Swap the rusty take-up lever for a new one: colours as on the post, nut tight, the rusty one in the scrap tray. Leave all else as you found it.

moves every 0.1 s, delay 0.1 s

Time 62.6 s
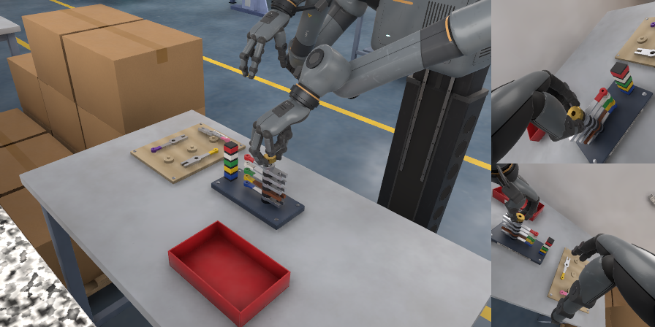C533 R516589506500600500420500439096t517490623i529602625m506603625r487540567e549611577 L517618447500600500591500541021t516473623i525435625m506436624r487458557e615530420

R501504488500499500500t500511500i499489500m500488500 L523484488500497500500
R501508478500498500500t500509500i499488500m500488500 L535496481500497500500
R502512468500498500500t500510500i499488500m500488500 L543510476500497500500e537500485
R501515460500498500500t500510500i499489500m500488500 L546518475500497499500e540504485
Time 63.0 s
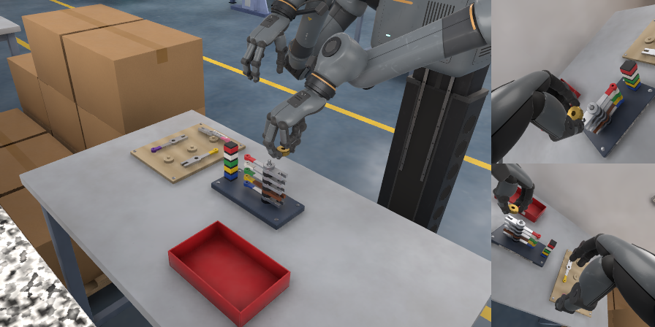C533 R516591501500600500421500438066t517504624i527587625m506588625r487540567e548610574 L526613442499600499590501545021t516473623i525435625m506436624r486458556e624526416

R501517456500497500500t500509500i499494500m500489500 L546518475500498499500e542506487
R501519455500497500500t500509500i500495500m500495500 L546518476500498500500e543507490
R501519455499497500500t500499500i500498500m500499500 L546518476500497500500e543507493
R501518454499497500500t500504499i500494499m500496499r500500498 L546518476500497499500e545507495
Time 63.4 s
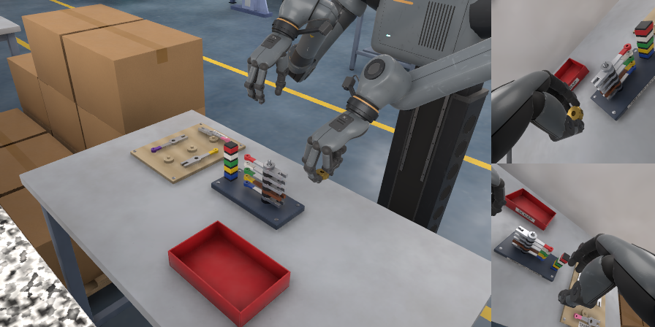C533 R517599482500600501424501435043t517516624i526576625m506574625r487540567e545609566 L546620431499600499588501548021t516473623i525435625m506436624r486458556e642528410

R501518454499497500500i500498500m500498500r500500499 L546517476500497499500e543506499
R501518454499497501500t500505500i500499500 L546517476501497500500e542505503
R500518455499497501500t500505500i500498500m500498500 L546518476501497500500
R500516460499497500500t500501500i500501500m500501500r500500501 L543516478500497499500
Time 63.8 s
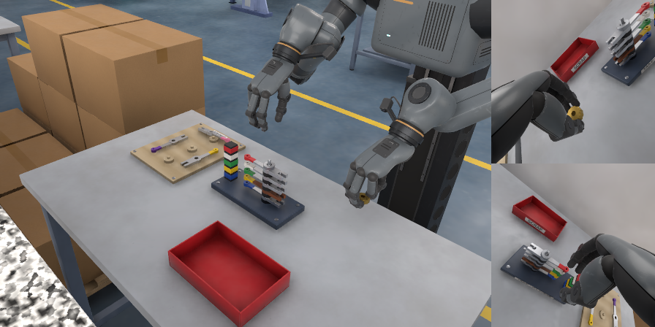C533 R517607462500600501427501432037t517519623i526573625m506572624r487540566e544606555 L566628420499600500585501552021t516473623i525435625m506436624r486458556e661531410

R501514465499497500500i500501500m500501500 L538514480
R501510474499498500500t500499500i500501500 L528511485500498500500
R500507483499499500500 L518507490500497500500
R500504492 L509502495
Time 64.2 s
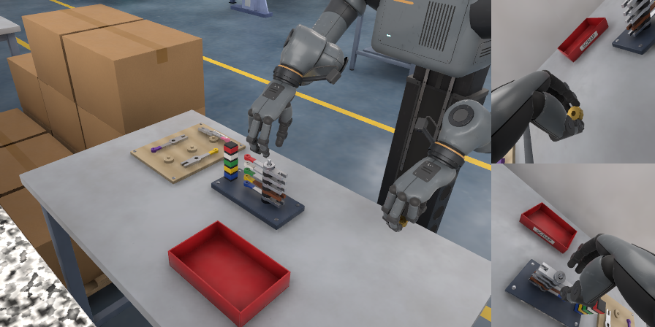C533 R517613446500600501429501429036t517521623i526573625m506573625r487540567e544603545 L583634411499600500583501555021t516473623i525435625m506436624r486458556e677533413

hold
hold
hold
R500503501
